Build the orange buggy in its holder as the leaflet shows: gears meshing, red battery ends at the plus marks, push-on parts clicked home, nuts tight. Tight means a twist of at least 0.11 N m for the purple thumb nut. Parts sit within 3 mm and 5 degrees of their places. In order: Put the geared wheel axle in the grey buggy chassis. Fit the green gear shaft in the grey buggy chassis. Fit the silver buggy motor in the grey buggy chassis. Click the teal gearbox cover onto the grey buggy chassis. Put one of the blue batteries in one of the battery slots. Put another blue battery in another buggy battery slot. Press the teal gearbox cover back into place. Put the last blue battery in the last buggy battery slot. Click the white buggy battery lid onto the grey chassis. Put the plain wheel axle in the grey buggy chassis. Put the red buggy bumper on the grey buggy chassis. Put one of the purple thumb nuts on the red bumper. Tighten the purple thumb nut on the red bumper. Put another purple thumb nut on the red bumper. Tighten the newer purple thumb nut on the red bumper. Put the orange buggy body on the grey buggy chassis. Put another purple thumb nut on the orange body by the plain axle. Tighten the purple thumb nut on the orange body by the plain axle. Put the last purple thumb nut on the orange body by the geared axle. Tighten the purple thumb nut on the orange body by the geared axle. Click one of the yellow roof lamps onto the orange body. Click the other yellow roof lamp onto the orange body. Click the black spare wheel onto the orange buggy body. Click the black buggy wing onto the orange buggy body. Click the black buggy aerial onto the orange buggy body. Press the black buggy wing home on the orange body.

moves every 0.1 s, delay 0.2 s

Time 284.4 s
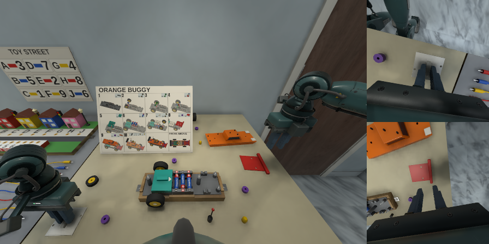C535 R579580324500600500600500502025e626531266 L415608281500599484400500499011e364544236 E500535

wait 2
L501490501
L505480502500497500500
L520472506501489501500
L536469510502481501500
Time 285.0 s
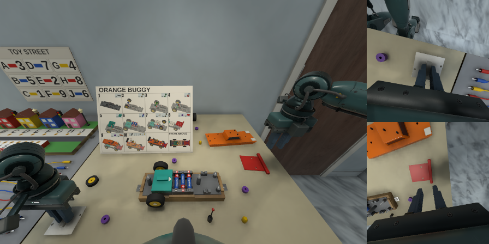C535 R579580324500600500600500502025e626531266 L417603282501599485400500495011e364543236 E500535

L549473514502474501500e509477550
L557478516502470501500e516473561
L560482517502468500500e525473563
L562485517501467499500e532474561
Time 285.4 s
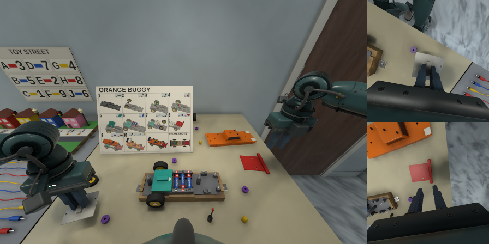C535 R579580324500600500600500502025e626531266 L438592288503599489410498457011e368535256 E500535

L562485518501466499500e538474557
L562485518501466499500e542475551
L562485517501467498500e546476544
L562485518501467497500e549478538
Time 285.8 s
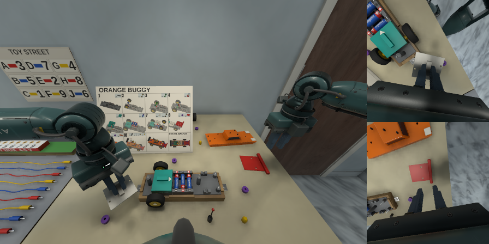C535 R579580324500600500600500502025e626531266 L464585295508599493441499420011e384523281 E500535

L563488518501466497500e552480533
L561494518500467497500e553484528
L552509516500472497500
L540521513500478497500
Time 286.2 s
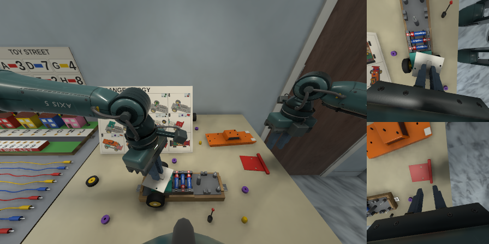C535 R579580324500600500600500502025e625531266 L487581301512599498479500402011e407514296 E500535

L523526508500487498500
L509523504
L502514502500498499500
hold
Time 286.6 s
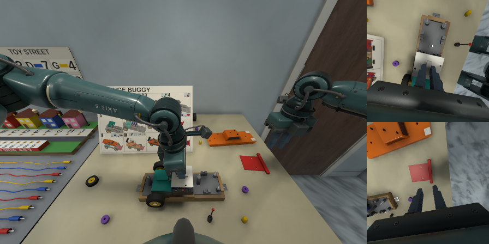C535 R579580324500600500600500502025e626531266 L499591304515599500500500400011e418517302 E500535

hold
hold
L499504500500500499500
L499507500500500498500
L499509500
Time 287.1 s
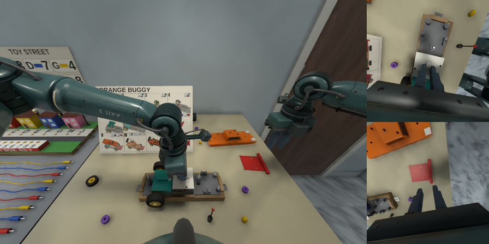C535 R579580324500600500600500502025e625531266 L499592304516599500501500400011e418518302 E500535

L499510500
L500508500
L500508500
hold
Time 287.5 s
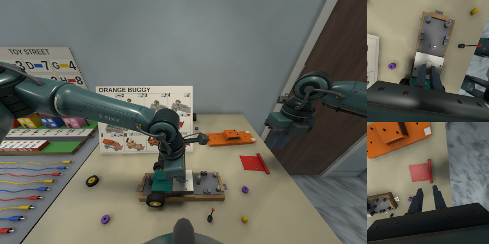C535 R580580324500600500600500502025e626531266 L499595304518598500501500400011e417520303 E500535

hold
L500505500500500500500
L500502500
L500501500
L500501500500500500510
L500501500500500500509
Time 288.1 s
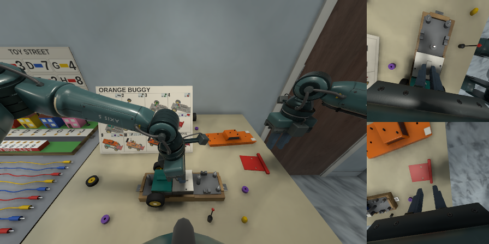C535 R579580324500600500600500502025e626531266 L498595304518598500501500400011e417520303 E500535

hold
hold
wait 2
R500500501500500500495 L498492500
R500500502 L494484499500498500500
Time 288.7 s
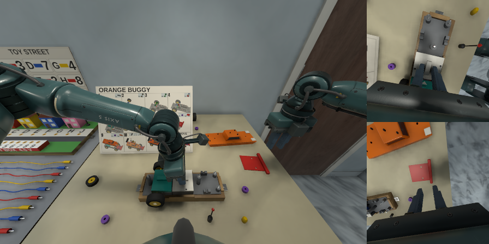C535 R579580324500600500600500502025e626531266 L498595304518598500501500400020e417520303 E500535

L480479497499490501500e481485487
L465479495497481502500e470484480
R499500500 L453484493495473504500e460487474
L446490492495468504505e457493469
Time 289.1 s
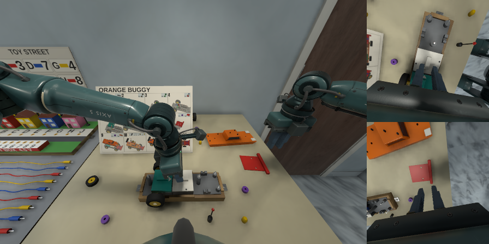C535 R579580325500600500600500502020e625531266 L492588303517599501511499401020e409515297 E500535

L443493491495466505500e456497465
L442494491495465505500
L443495491496464505500
L442496491497464505500
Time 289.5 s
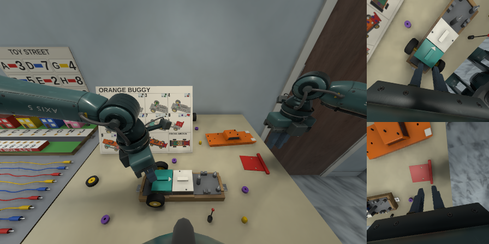C535 R579580325500600500600500502020e625531266 L470584300511599501555495417025e390514282 E500535

L442496491498465505500
L445495491498467505500e470517454
L456496493498473505500
L470498496499481504500
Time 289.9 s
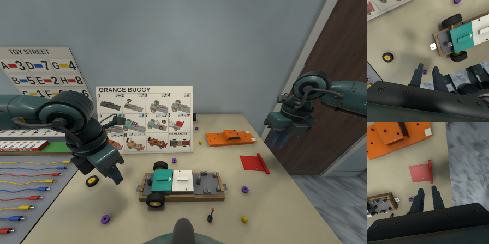C535 R579580325500600500600500502020e625531266 L445582296504600501589496455025e374521263 E500535

L484500498
L494500499500497501500
hold
hold
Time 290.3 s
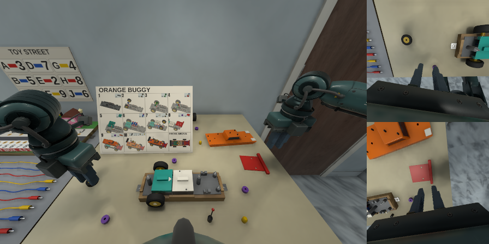C535 R579580325500600500600500502020e625531266 L434581294501600500597500477025e370525256 E500535

B501500500
B510500500
B524501501
B536502501
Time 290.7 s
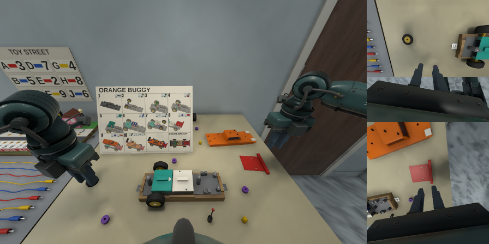C535 R579580325500600500600500502020e625531266 L434581295500600501597500477025e370525255 E500535

B539502501
B530502501
B514501501
hold
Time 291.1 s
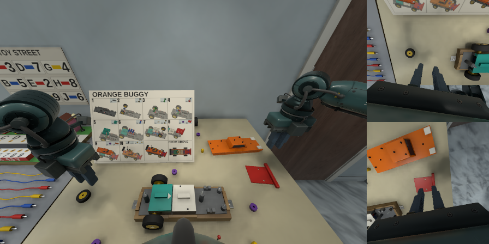C535 R579581324500600500600500502020e625531265 L434581294500600500597500477025e370524254 E500535

hold
hold
hold
hold
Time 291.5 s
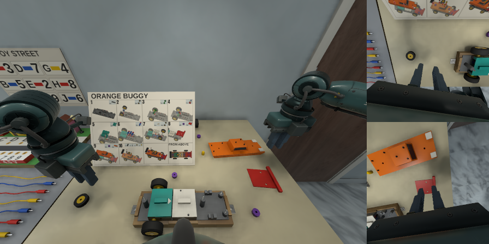C535 R579580325500600500600500502020e625531266 L434581294500600500597500477025e370525256 E500535

R491502508501506501500
R480505519502512503500
R468508531504519505500
R459509539505525507500
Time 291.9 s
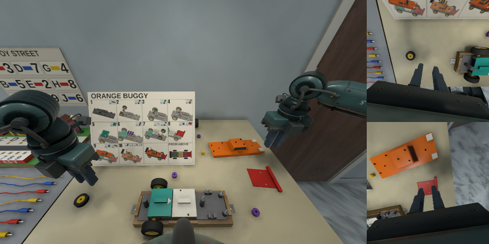C535 R575581328498600502600502493020e623531270 L434581295500600501597500477025e370525256 E500535

R454510543504528508500
R452511545504529509500
R453511545504529510500
R453510545503529511500e466502531
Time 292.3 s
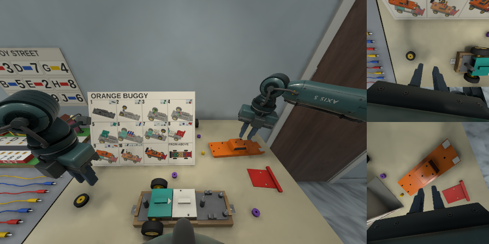C535 R557586346490599510589513456020e612531285 L434581295500600501597500477025e370525256 E500535

R453510545503529511500
R453510545502529511500
R454510544501528512500
R454510544501528514500
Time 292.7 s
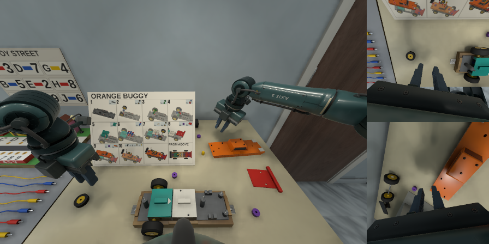C535 R535591368480596520555528421020e596533298 L434581295500600501597500477025e370525256 E500535

R453510545500527514500
R455509543499526514500
R463508534500521511500
R475505524500515508500
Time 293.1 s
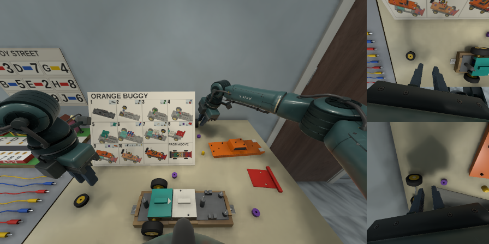C535 R516595386471592528515533407020e575539307 L434581294500600500597500477025e370525256 E500535

R488502513500508505500
R496501505
R500500501
hold
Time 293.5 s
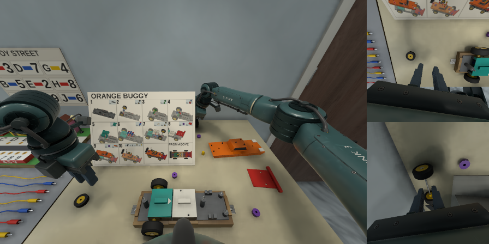C535 R511596391469590531504534406020e566542309 L434581295500600500597500477025e370525256 E500535

R500501501
R499506503
R497512505501500499500
R496516506
R495517507
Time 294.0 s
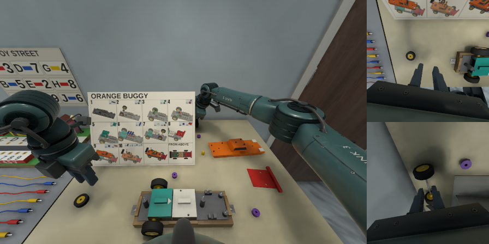C535 R510598391469590531504534406020e564543309 L434581295500600500597500477025e370525256 E500535

R496515506
R496511504
R498505502
hold
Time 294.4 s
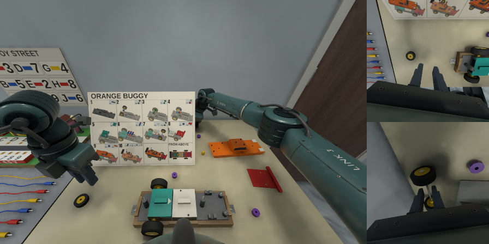C535 R508605394470590532504535406020e558547310 L434581295500600500597500477025e370525256 E500535

hold
hold
R500500500500500500480
hold
hold
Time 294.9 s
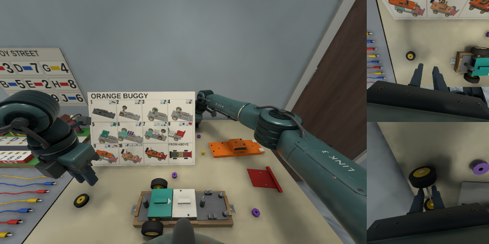C535 R508605394470590532504535406019e557547310 L434581295500600500597500477025e370525256 E500535

hold
hold
hold
R500491500
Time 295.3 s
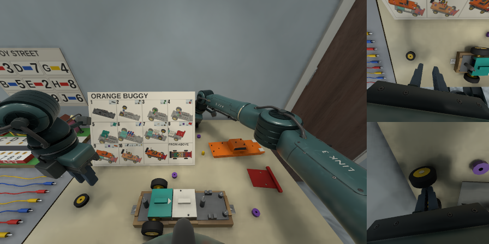C535 R508605394470590532504535406004e557547310 L434581295500600500597500477025e370525256 E500535

R501480500
R506466501
R514458500499499500500
R528459492499494499500
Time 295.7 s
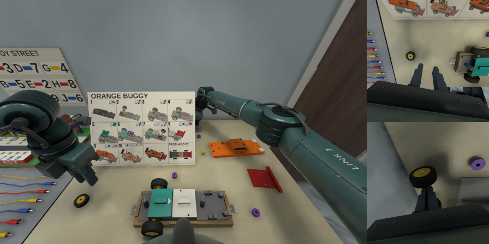C535 R510595394470590532504535406004e559543310 L434581295500600500597500477025e370525256 E500535

R540467483498489496500
R541473469497482494500
R535476456497475493500
R532477450497471492500
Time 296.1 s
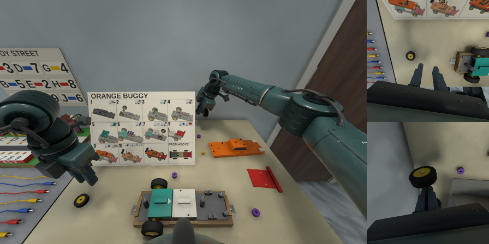C535 R523582387470592525520532407004e575535307 L434581295500600500597500477025e370525256 E500535

R531478448496469493500
R530478448495469494500
R530478448495469496500
R530478448495469497500
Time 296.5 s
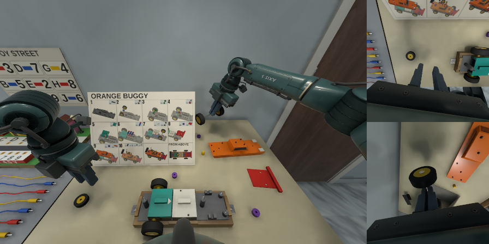C535 R537572366472596508560524424004e593530299 L434581295500600500597500477025e370525256 E500535

R530478448495469499500e528492479
R530477448495469500500
R530477447494469501500
R527480446494469503500
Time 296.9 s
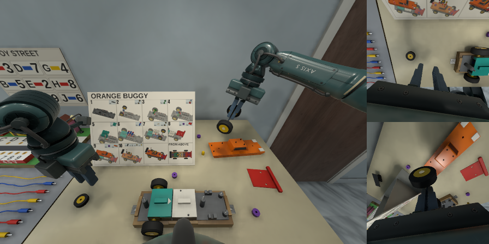C535 R549563344474596490588519457004e606527290 L434581295500600500597500477025e370525256 E500535

R519485445494470504500
R499500448496478504500
R478516454497486503500
R465528460497493501500
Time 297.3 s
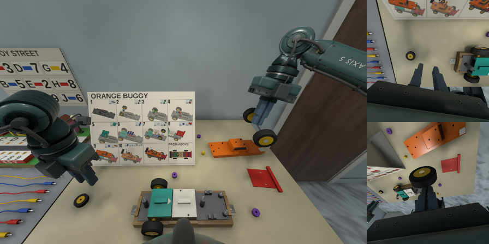C535 R554558319477594474597523495004e615528281 L434581295500600500597500477025e370525256 E500535

R459532466498497500500e497505505
R457533468499499501500
R457533469
R457535469499499501500
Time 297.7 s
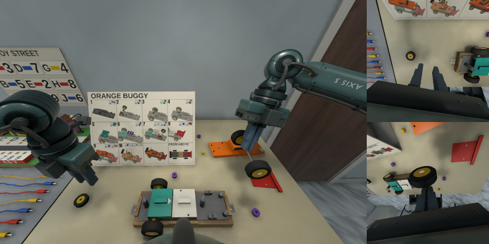C535 R538571304478593471597523499004e614531283 L434581295500600500597500477025e370525256 E500535

R458536470
R465538475
R474539481500499501500
R485534489
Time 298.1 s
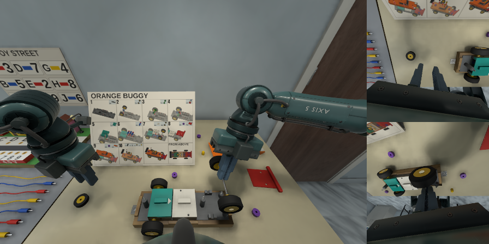C535 R523584294478593470597523500004e607536290 L434581295500600500597500477025e370525256 E500535

R494524496
R498512499
hold
hold
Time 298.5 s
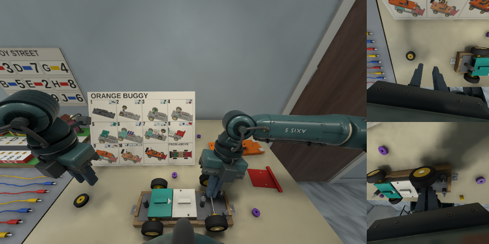C535 R519595291477593470597524501004e605541293 L434581295500600500597500477025e370525256 E500535

hold
R500505500
R500509500
R500511500
R500510500
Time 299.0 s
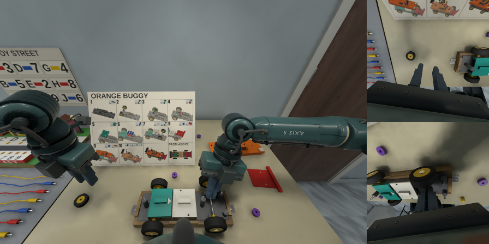C535 R519597291477593470597524501004e605542293 L434581295500600500597500477025e370525256 E500535

R500508500
R500506500
hold
hold
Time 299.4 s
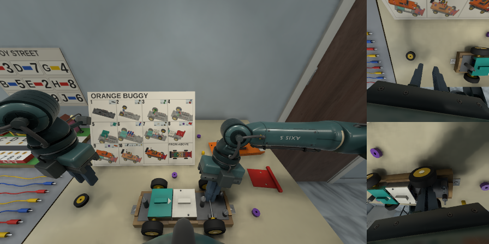C535 R519601291477593470597524501004e605544293 L434581295500600500597500477025e370525256 E500535

R500500499500500500510
R500500499500500500505
hold
hold
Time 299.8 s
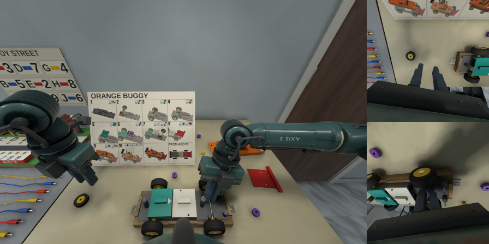C535 R519601291477593470597524501011e605544293 L434581295500600500597500477025e370525256 E500535

hold
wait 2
R503491503
R507482507
R517475512501501499500
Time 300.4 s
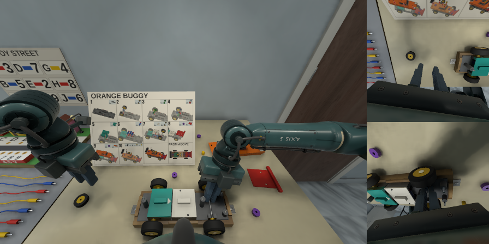C535 R519600291477593470597524501008e605543293 L434581295500600500597500477025e370525256 E500535

R529475516501501497500e516483485
R543483519502502495500
R554494520503503494500
R560505520503503493500
